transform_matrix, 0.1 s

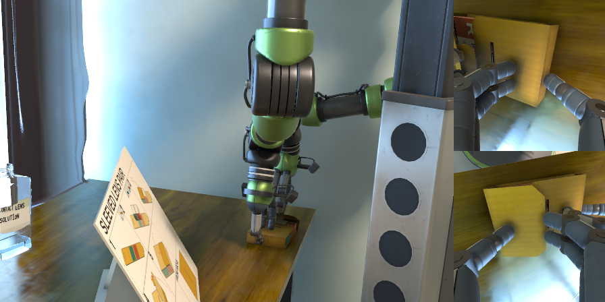R 313 -66 808, -18 35 -92, -42 82 39, 32, tips 0 -26 146, 12 24 146, -12 24 146. L 279 24 782, 18 -35 -92, -42 82 -39, 31, tips 0 25 146, 12 -24 147, -12 -24 147. Base. Camera -575 942 1272, 71 -66 -23, -67 -74 4
right matrix: -0.890 -0.419 -0.182 0.313 -0.456 0.820 0.345 -0.066 0.005 0.390 -0.921 0.808; gripper: 0.032; thumb: 0.000 -0.026 0.146; index: 0.012 0.024 0.146; middle: -0.012 0.024 0.146
left matrix: -0.889 -0.421 0.179 0.279 -0.457 0.818 -0.350 0.024 0.001 -0.393 -0.920 0.782; gripper: 0.031; thumb: 0.000 0.025 0.146; index: 0.012 -0.024 0.147; middle: -0.012 -0.024 0.147
base: 0.000 0.000 0.000

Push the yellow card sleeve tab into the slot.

right matrix: -0.890 -0.430 -0.153 0.314 -0.456 0.838 0.299 -0.066 0.000 0.336 -0.942 0.804; gripper: 0.031; thumb: 0.000 -0.024 0.146; index: 0.012 0.023 0.146; middle: -0.012 0.024 0.147
left matrix: -0.889 -0.423 0.173 0.278 -0.457 0.822 -0.340 0.025 0.002 -0.382 -0.924 0.778; gripper: 0.016; thumb: 0.000 0.023 0.145; index: 0.012 -0.020 0.147; middle: -0.012 -0.021 0.147
